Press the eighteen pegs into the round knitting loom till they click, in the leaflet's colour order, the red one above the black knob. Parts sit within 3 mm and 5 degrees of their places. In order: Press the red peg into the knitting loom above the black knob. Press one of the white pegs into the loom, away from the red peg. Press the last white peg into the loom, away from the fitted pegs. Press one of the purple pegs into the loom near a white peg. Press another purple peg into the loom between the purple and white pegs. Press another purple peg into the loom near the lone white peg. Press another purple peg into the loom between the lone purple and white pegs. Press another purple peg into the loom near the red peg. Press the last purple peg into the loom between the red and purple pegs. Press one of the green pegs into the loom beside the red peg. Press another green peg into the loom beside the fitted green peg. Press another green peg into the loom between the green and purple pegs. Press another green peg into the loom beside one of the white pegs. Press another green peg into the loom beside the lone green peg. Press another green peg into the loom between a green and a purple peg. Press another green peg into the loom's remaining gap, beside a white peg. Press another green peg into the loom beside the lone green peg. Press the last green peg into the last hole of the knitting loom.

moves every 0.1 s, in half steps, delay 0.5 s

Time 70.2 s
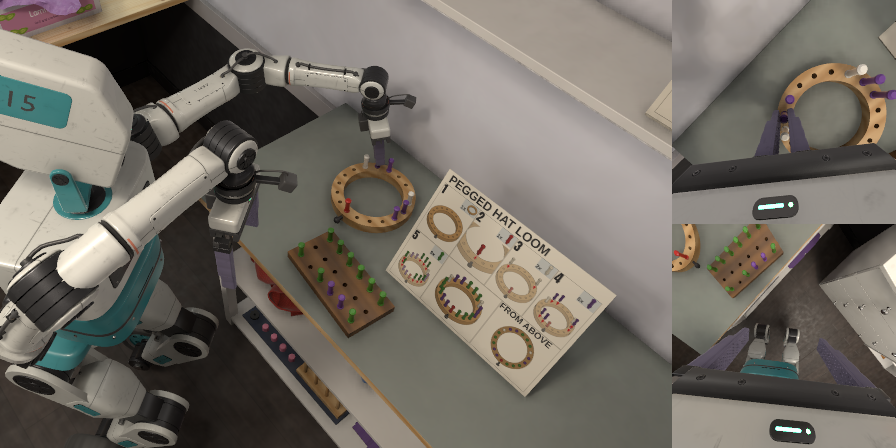C552 R475719399500600500480500402128e425665346 L554782523518598503512501401014e467721532

hold
hold
hold
L500500498
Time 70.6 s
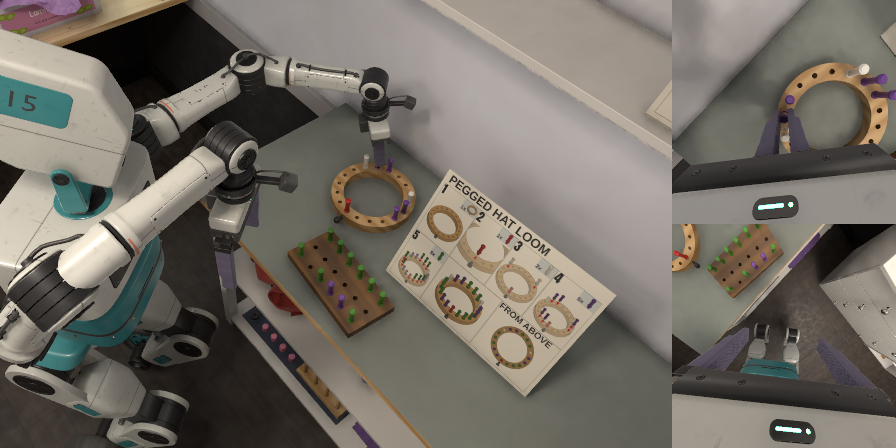C552 R476719399500600500480500402128e425666346 L554783523518598503512501401014e467721532

L500504500500500500510
L500504500500500500508
hold
hold
hold
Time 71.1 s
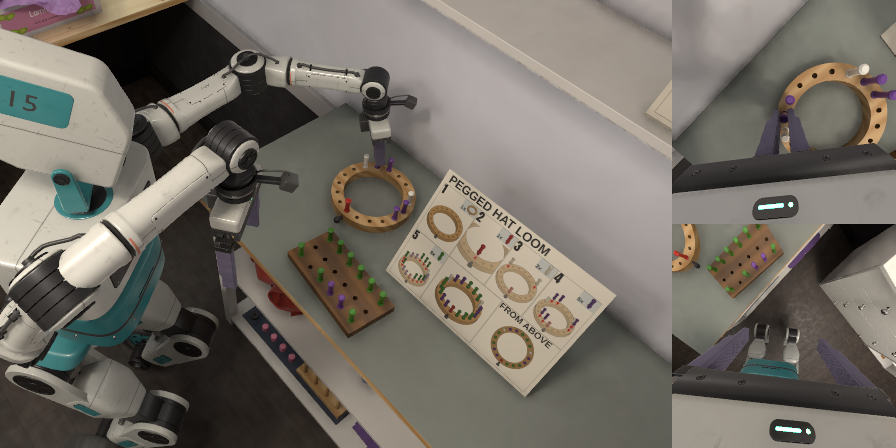C552 R476719399500600500480500402128e425666346 L554782523517598503512501401014e468721531

hold
hold
hold
L500476500e500484496
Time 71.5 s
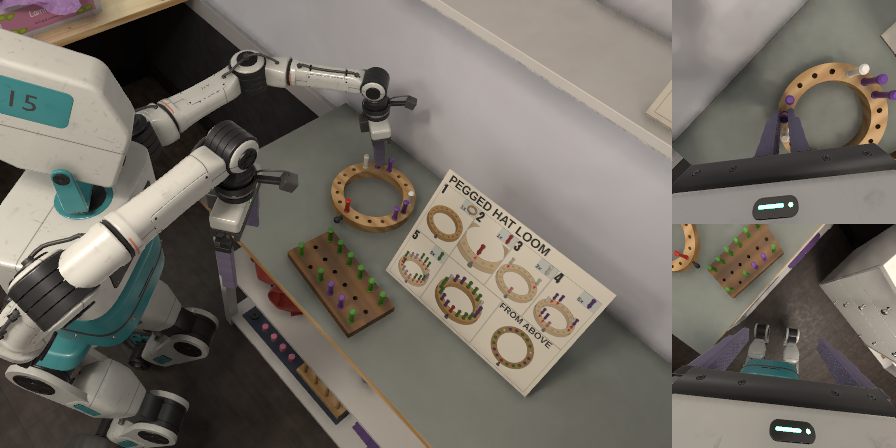C552 R476719399500600500480500402128e425666346 L554783523517598503512501401022e468721531

L499450494500502500500
L490438469500508500500
L481444443500514500505
L474456420500518500500
L469470406500518502500
L468482399498520502500e503484492
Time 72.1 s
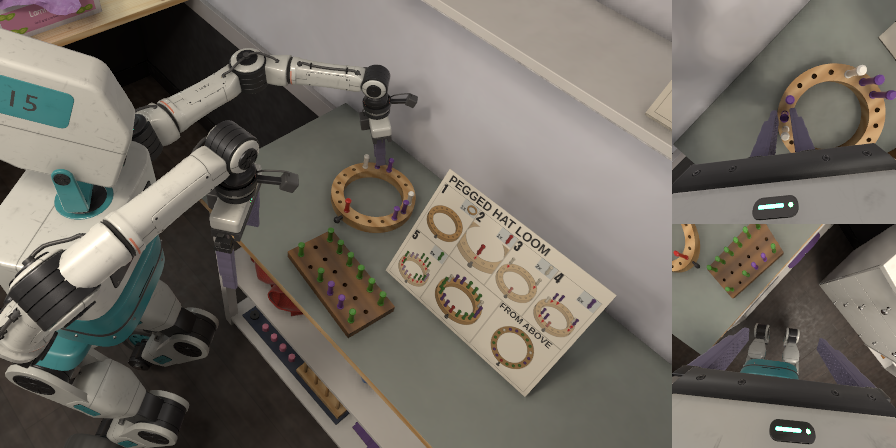C552 R476719399500600500480500402128e425666346 L554779523517598503512501401022e468720531

L468490397498520500500e505486491
L466494397500520500500e510490485
L466498397500520502500e513488479
L468500397498520502500
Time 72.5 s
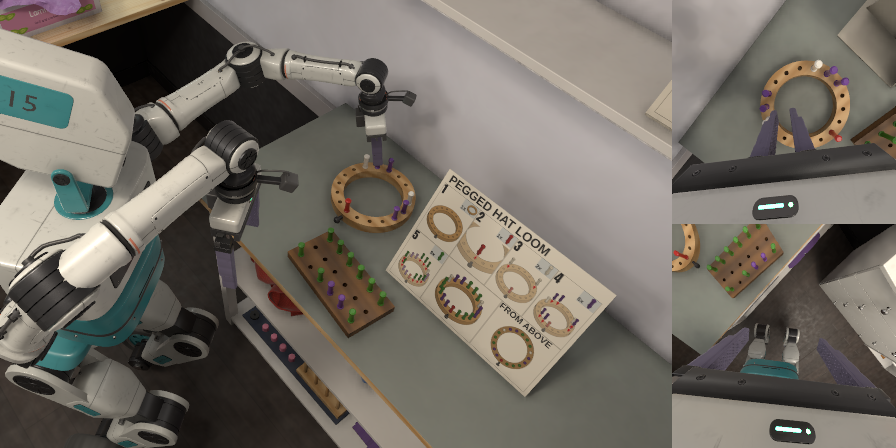C552 R476719399500600500480500402128e425666346 L549768509518598501500501400022e467716531

L468502397498520502500
L466506397498520502500
L466508397498520500500
L466510397498520500500e523490457
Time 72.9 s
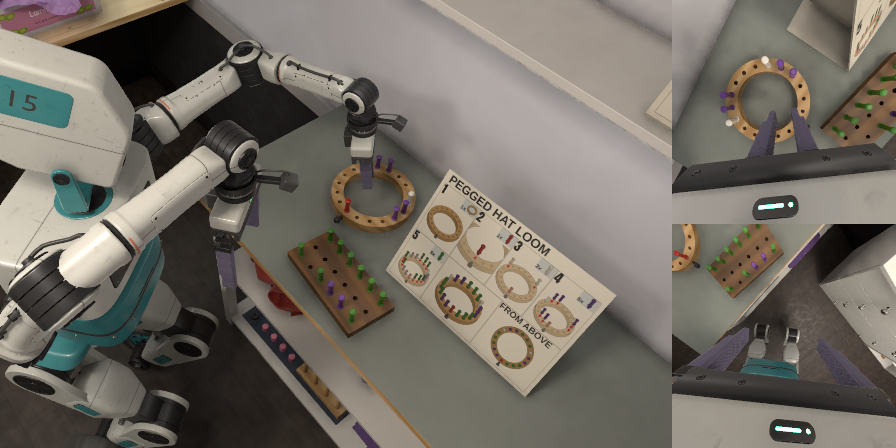C552 R476719399500600500480500402128e425666346 L542766486518598499485501401027e468713529

L468512397500520500500e524488451
L468514397500520500500e525494447
L468516399498520502500e525500445
L469518408498518502500e523502444
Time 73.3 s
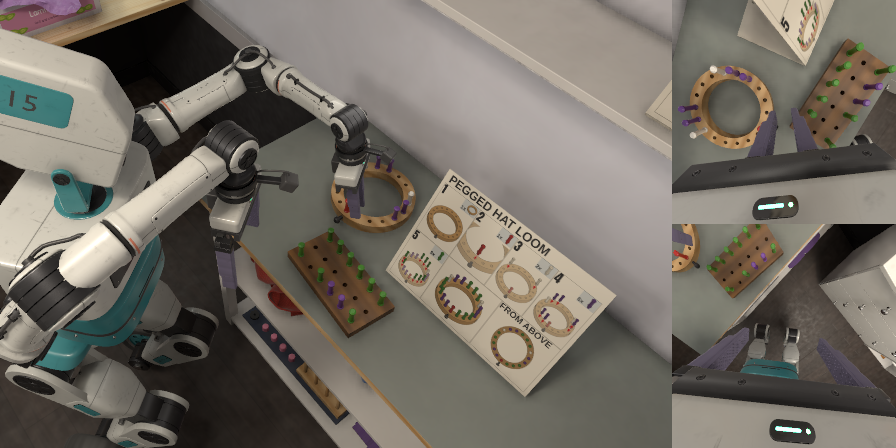C552 R476719399500600500480500402128e425666346 L534767463517598495470500405027e472711522

L474520418498516500500e519500448
L480518435498514500500e513504459
L485516456500510500500
L493510479
